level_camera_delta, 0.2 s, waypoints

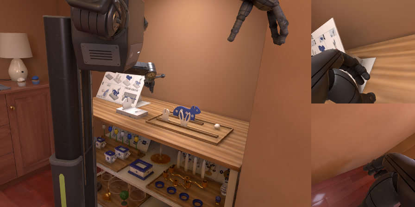R 221 1 536, 0 100 0, 99 0 -12, 81, tips 13 -10 103, 18 89 104, 3 90 105, -11 90 102, -24 88 86. L -7 363 1476, 9 98 19, 14 17 -98, 21, tips 12 -23 104, 19 -56 105, 5 -56 105, -8 -34 56, -18 -33 50. Base. Camera 532, 1 29 96, 100 -5 0

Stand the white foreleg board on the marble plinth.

R499500499 L560505448495536519499t500500500m500501500r500500499l501500499 B500500500
